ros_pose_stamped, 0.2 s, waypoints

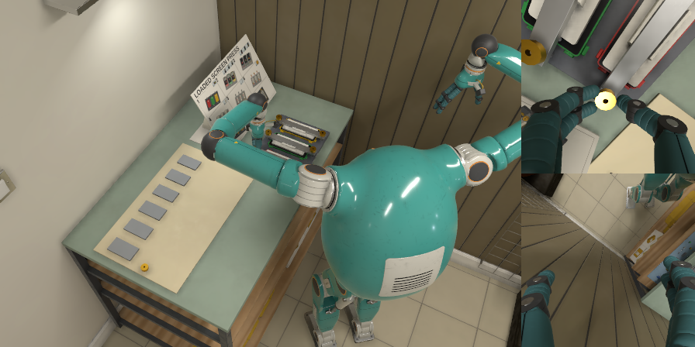R 267 -350 1153, 0 0 -100, 0 100 0, 126, tips 0 -75 146, 12 74 147, -12 74 147. L 487 289 861, 0 -1 -100, -99 15 0, 21, tips 0 19 145, 12 -18 147, -12 -21 147. Base. Camera -711 571 2262, 60 -15 -79, -23 -97 0
right_pose: {position: {x: 0.2672, y: -0.3498, z: 1.1529}, orientation: {x: 0.000, y: 1.000, z: 0.000, w: 0.000}}
right_gripper: {position: 0.1261}
right_thumb: {thumb_x: 0.0000, thumb_y: -0.0749, thumb_z: 0.1456}
right_index: {index_x: 0.0115, index_y: 0.0736, index_z: 0.1467}
right_middle: {middle_x: -0.0115, middle_y: 0.0736, middle_z: 0.1467}
left_pose: {position: {x: 0.4871, y: 0.2891, z: 0.8614}, orientation: {x: 0.651, y: -0.759, z: 0.002, w: 0.004}}
left_gripper: {position: 0.0213}
left_thumb: {thumb_x: 0.0000, thumb_y: 0.0188, thumb_z: 0.1451}
left_index: {index_x: 0.0115, index_y: -0.0182, index_z: 0.1467}
left_middle: {middle_x: -0.0115, middle_y: -0.0208, middle_z: 0.1469}
base: {forward: 0.0000, left: 0.0000, turn_left: 0.000}

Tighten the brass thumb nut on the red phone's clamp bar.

right_pose: {position: {x: 0.2673, y: -0.3501, z: 1.1530}, orientation: {x: 0.000, y: 1.000, z: 0.000, w: 0.000}}
left_pose: {position: {x: 0.4873, y: 0.2888, z: 0.8615}, orientation: {x: 0.816, y: -0.578, z: 0.001, w: 0.001}}
left_gripper: {position: 0.0255}
left_thumb: {thumb_x: 0.0000, thumb_y: 0.0207, thumb_z: 0.1452}
left_index: {index_x: 0.0115, index_y: -0.0202, index_z: 0.1462}
left_middle: {middle_x: -0.0115, middle_y: -0.0225, middle_z: 0.1469}
base: {forward: 0.0000, left: -0.0001, turn_left: 0.000}
